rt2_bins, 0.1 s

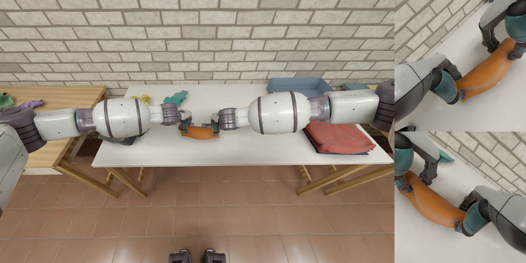R 667 -103 845, 0 1 -100, 100 2 0, 26, tips 22 36 152, 30 80 154, 6 83 153. L 687 64 844, 0 0 -100, -96 27 0, 24, tips 22 -37 152, 30 -80 154, 6 -82 154. Base. Head 0 52. Camera 163 0 1484, 62 0 -79, 0 -100 0

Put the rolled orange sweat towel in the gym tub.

0 129 128 137 128 129 131 204 128 128 128 128 127 128 128 128 128 129 128 137 128 129 130 211 128 128 128 128 128 128 128 128 128 128 128 128 128 128
